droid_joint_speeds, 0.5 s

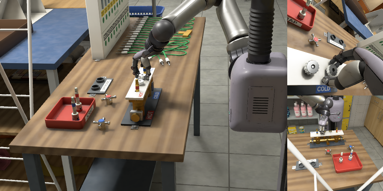R joints 159 47 40 129 -88 -78 101, 423 -168 910, -1 1 -100, 82 -57 -1, 32, tips 12 17 105, 20 61 105, 5 62 105, -8 34 54. Torso joints 595. Base. Camera 168 1147 1495, 17 -88 -44, -99 -16 -6

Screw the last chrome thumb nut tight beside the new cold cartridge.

[-0.42, 0.75, 0.39, -0.27, 0.62, 0.47, -2.81, 0.61, 0.000, 0.000, 0.000, 0.000, 0.000, 0.000, 0.002, -0.001, 0.000, 0.000, 0.000, 0.000, 0.000, 0.000, 0.000, 0.000]
